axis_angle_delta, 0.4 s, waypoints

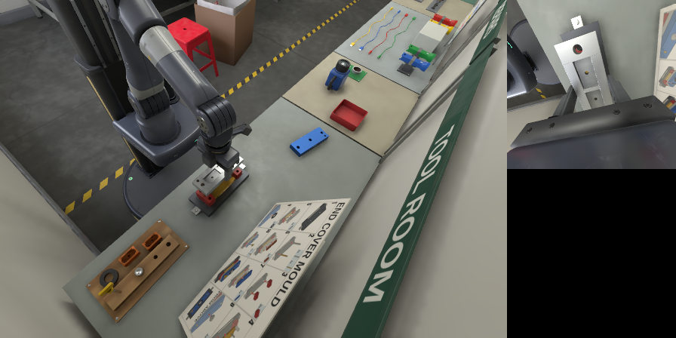R 449 -59 118, 0 0 -100, 100 -1 0, 58. Base. Camera 711 -314 721, -26 46 -85, 78 62 9

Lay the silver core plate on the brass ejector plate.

position: 0.0 0.0 -0.8; gripper: 4.8
base: 0.0 0.0 0.0
